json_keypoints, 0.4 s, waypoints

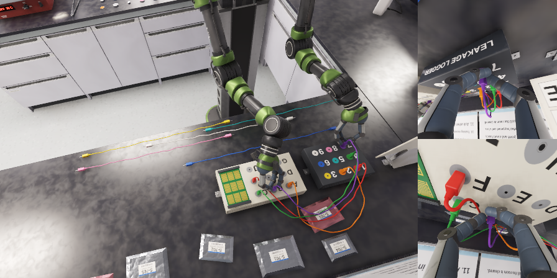R 740 -138 74, 53 9 -85, -40 90 -16, 7, tips 0 -10 143, 12 5 144, -12 23 147. L 639 231 73, 55 -18 -81, 50 85 14, 3, tips 0 7 142, 12 -2 143, -12 -25 147. Base. Camera 974 -389 920, -51 7 -86, 24 97 -6
{"right": {"points": [677.0, -148.1, 175.3, 745.5, -149.9, 75.9, 734.9, -125.7, 71.7], "thumb": [0.0, -10.2, 142.7], "index": [11.5, 4.6, 143.5], "middle": [-11.5, 22.7, 146.8]}, "left": {"points": [572.3, 252.9, 170.5, 644.4, 240.8, 74.6, 632.7, 220.7, 71.2], "thumb": [0.0, 7.1, 141.6], "index": [11.5, -2.0, 143.1], "middle": [-11.5, -24.8, 146.8]}, "base": [0.0, 0.0, 0.000]}

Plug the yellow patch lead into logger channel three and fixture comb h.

{"right": {"points": [675.7, -146.1, 188.3, 746.9, -152.3, 89.9, 730.9, -116.6, 84.0], "thumb": [0.0, -18.3, 144.7], "index": [11.5, 17.4, 146.1], "middle": [-11.5, 18.3, 146.8]}, "left": {"points": [573.6, 244.1, 188.5, 646.5, 242.7, 90.9, 625.1, 206.6, 84.6], "thumb": [0.0, 19.2, 144.8], "index": [11.5, -18.0, 146.6], "middle": [-11.5, -20.0, 146.8]}, "base": [-0.1, -0.4, 0.000]}
